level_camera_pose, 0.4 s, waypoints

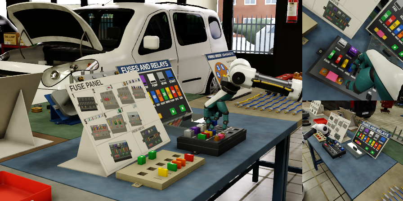R 244 378 1465, 14 99 -10, -82 17 54, 21, tips 15 20 124, 16 68 123, 7 44 74, -10 40 66, -22 39 60. Base. Camera 457, 0 19 98, 100 -1 0
R561594616514599490418517554021t500500500i500500500m500500500r500500500l500500500 B500500500

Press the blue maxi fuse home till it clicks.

R562592616516598489418520554026i498511503r500500499
